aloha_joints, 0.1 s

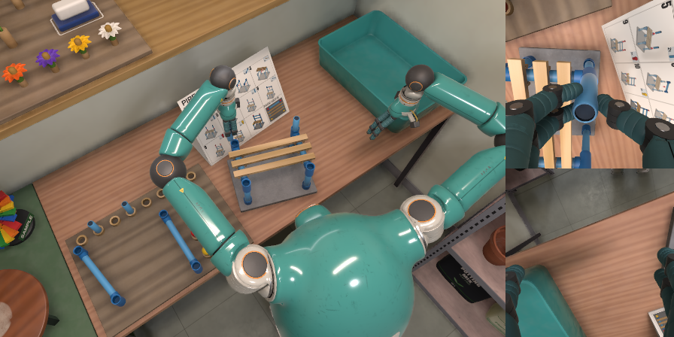R joints 90 96 -54 116 112 -101 -45, 375 -342 1099, 0 0 -100, 0 100 0, 126, tips 0 -75 146, 12 74 147, -12 74 147. L joints 108 54 -70 79 -79 102 49, 536 171 1096, 0 1 -100, 100 -2 0, 11, tips 0 14 145, 12 -15 146, -12 -15 147. Torso joints 466. Base. Camera -172 262 2093, 47 -11 -88, -27 -96 -3
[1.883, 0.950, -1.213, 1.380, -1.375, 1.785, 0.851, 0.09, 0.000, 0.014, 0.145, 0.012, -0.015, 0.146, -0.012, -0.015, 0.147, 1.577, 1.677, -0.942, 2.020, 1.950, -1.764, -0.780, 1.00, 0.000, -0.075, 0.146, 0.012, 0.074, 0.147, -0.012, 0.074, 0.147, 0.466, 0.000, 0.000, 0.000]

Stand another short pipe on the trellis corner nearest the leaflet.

[1.875, 0.926, -1.226, 1.384, -1.380, 1.758, 0.873, 0.00, 0.000, -0.010, 0.132, 0.012, 0.005, 0.137, -0.012, 0.008, 0.137, 1.576, 1.676, -0.942, 2.020, 1.950, -1.764, -0.780, 1.00, 0.000, -0.075, 0.146, 0.012, 0.074, 0.147, -0.012, 0.074, 0.147, 0.466, 0.000, 0.000, 0.000]
